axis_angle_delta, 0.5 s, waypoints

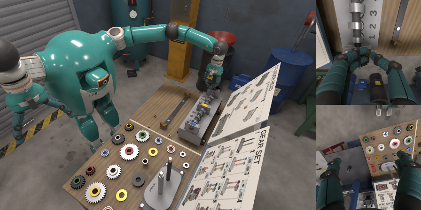R 418 -319 1205, 0 1 -100, 0 100 1, 126, tips 0 -75 146, 12 74 147, -12 74 147. L 554 489 977, -1 -1 -100, -98 -19 1, 1, tips 0 10 146, 12 -9 146, -12 -7 146. Base. Camera 901 -342 1629, -49 53 -70, 73 69 1

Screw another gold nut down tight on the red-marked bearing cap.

right position: 0.1 0.0 0.0; rotation: -0.97 0.23 -0.04 0.3
left position: 0.3 0.0 0.2; rotation: 0.00 0.00 1.00 48.6; gripper: 0.5; thumb: 0.0 0.3 0.0; index: 0.0 -0.3 0.0; middle: 0.0 -0.2 0.0
base: 0.0 0.0 0.0
